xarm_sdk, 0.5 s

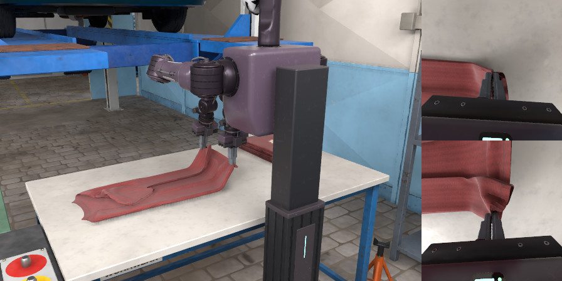R 283 -19 112, 0 0 -100, 0 -100 0, 2. L 519 -16 113, 25 -1 -97, 0 -100 1, 3. Base. Camera -970 846 681, 82 -50 -30, -52 -85 0
right.set_servo_cartesian([283.1, -19.2, 112.0, 180.0, -0.1, 0.1])
right.set_gripper_position(18)
left.set_servo_cartesian([518.9, -15.7, 112.9, 179.6, -14.5, -0.2])
left.set_gripper_position(23)
base.move(0.0, 0.0, 0.0)

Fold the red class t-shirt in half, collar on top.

right.set_servo_cartesian([283.0, 18.4, 168.6, 179.8, 0.0, 0.2])
right.set_gripper_position(0)
left.set_servo_cartesian([518.9, 22.6, 168.6, 179.8, -14.3, -0.1])
left.set_gripper_position(5)
